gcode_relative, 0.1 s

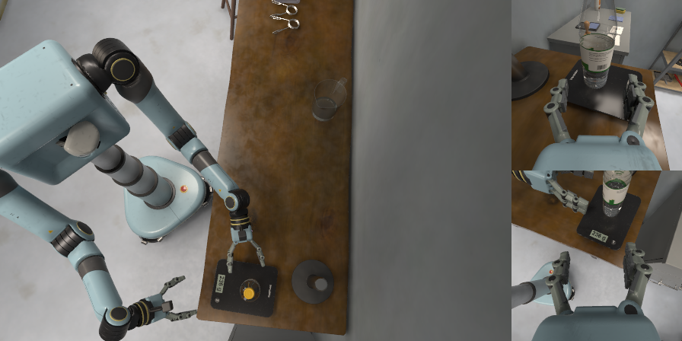R 618 -28 158, 22 63 -74, 93 -36 -2, 86. L 671 164 89, 81 -49 -32, -51 -86 1, 90. Camera 687 206 1233, -22 16 -96, 64 77 -1

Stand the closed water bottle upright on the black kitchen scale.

T2 G91 G1 X-6.2 Y4.3 Z2.5 A2.3 B3.5 C0.2 S89.5
